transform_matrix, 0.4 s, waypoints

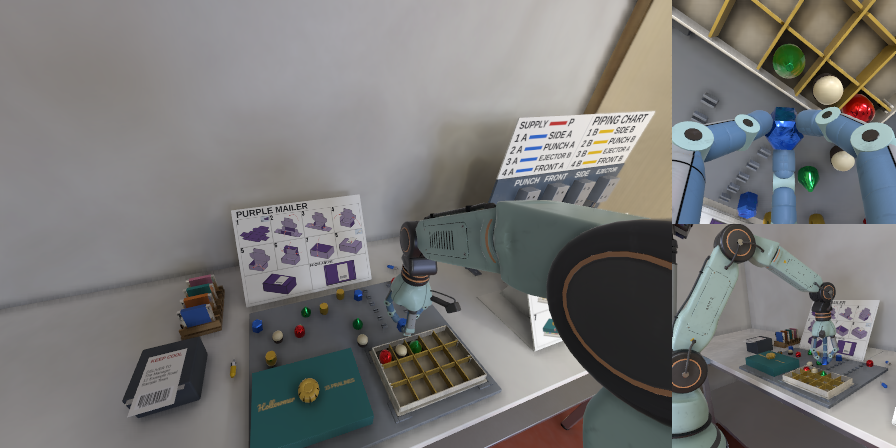R 459 39 943, 0 0 -100, -39 92 0, 22, tips 0 -18 146, 16 9 147, -17 10 146. Base. Camera 67 210 1460, 86 0 -51, 0 -100 0
matrix: -0.919 -0.394 -0.004 0.459 -0.394 0.919 0.002 0.039 0.003 0.003 -1.000 0.943; gripper: 0.022; thumb: 0.000 -0.018 0.146; index: 0.016 0.009 0.147; middle: -0.017 0.010 0.146
base: 0.000 0.000 0.000

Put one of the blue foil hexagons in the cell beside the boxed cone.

matrix: -0.920 -0.391 -0.005 0.444 -0.391 0.920 -0.005 -0.029 0.006 -0.002 -1.000 0.928; gripper: 0.007; thumb: 0.000 -0.013 0.144; index: 0.010 0.005 0.144; middle: -0.012 0.007 0.144
base: -0.001 0.000 0.000
